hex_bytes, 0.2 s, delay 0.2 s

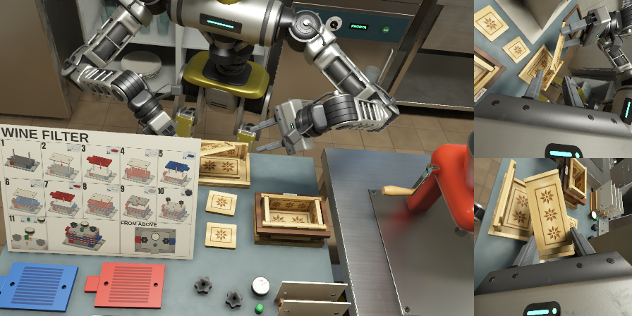R -43 753 653, 67 66 -33, 27 -63 -73, 65. L 131 664 637, -67 70 23, -37 -59 72, 38. Base. Camera 883, 9 76 65, 99 -12 0

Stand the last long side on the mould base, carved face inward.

8D18CD83174283670F7E185C86E894800800800A74800800800
